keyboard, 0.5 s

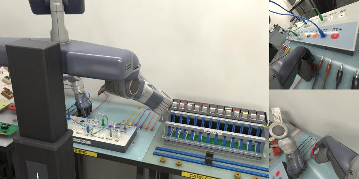R -185 660 1509, -74 64 -20, -13 16 98, 0, tips 15 38 124, 16 58 125, 7 45 63, -10 42 56, -22 42 51. L -284 790 1441, -3 100 5, -53 -6 84, 5, tips 17 -32 106, 18 -61 108, 6 -43 74, -10 -40 66, -22 -39 59. Base. Camera 787, 0 39 92, 100 -1 0

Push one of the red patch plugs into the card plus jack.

L> x5 thumb 0 -5 0 index 0 5 0
